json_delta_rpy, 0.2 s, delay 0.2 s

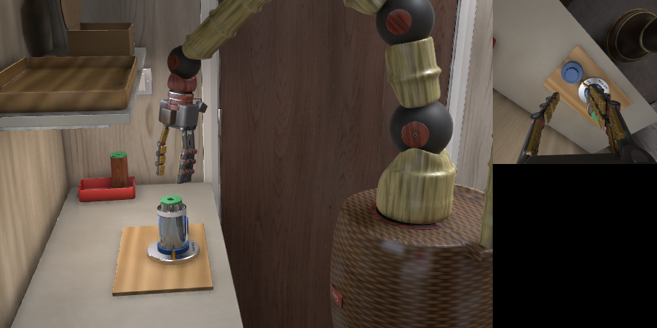R 515 -356 189, 15 5 -99, -64 77 -5, 68. Base. Camera 675 1076 676, -23 -92 -31, -97 24 0

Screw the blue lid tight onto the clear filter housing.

{"arm": {"position": {"x": 0.2, "y": -4.3, "z": -25.2}, "rotation": {"roll": -1.5, "pitch": 3.0, "yaw": 4.5}}}
